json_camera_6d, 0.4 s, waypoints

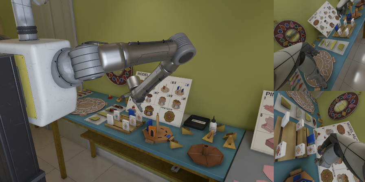R 19 109 1261, 35 85 39, -23 -32 92, 11, tips 15 31 134, 17 70 136, 7 47 80, -11 43 71. L -498 -25 1401, 3 94 33, -91 16 -39, 104, tips 9 10 133, 25 -112 135, 6 -113 135, -11 -113 131. Base. Camera 650, -3 -94 -33
{"right": {"position": [0.019, 0.109, 1.261], "rotation": [-0.908, 0.411, -0.084, -0.232, -0.323, 0.917], "gripper": 0.011, "thumb": [0.015, 0.031, 0.134], "index": [0.017, 0.070, 0.136], "middle": [0.007, 0.047, 0.080], "ring": [-0.011, 0.043, 0.071]}, "left": {"position": [-0.498, -0.025, 1.401], "rotation": [0.420, 0.289, -0.860, -0.907, 0.162, -0.388], "gripper": 0.104, "thumb": [0.009, 0.010, 0.133], "index": [0.025, -0.112, 0.135], "middle": [0.006, -0.113, 0.135], "ring": [-0.011, -0.113, 0.131]}, "base": [0.000, 0.000, 0.000]}

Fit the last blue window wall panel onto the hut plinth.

{"right": {"position": [-0.022, 0.103, 1.326], "rotation": [-0.881, 0.246, 0.405, 0.316, -0.331, 0.889], "gripper": 0.011, "thumb": [0.015, 0.031, 0.134], "index": [0.016, 0.070, 0.135], "middle": [0.007, 0.047, 0.080], "ring": [-0.011, 0.044, 0.071]}, "left": {"position": [-0.497, -0.025, 1.399], "rotation": [0.420, 0.290, -0.860, -0.907, 0.169, -0.386], "gripper": 0.104, "thumb": [0.009, 0.010, 0.133], "index": [0.025, -0.112, 0.135], "middle": [0.006, -0.113, 0.135], "ring": [-0.011, -0.113, 0.131]}, "base": [0.000, 0.000, 0.000]}
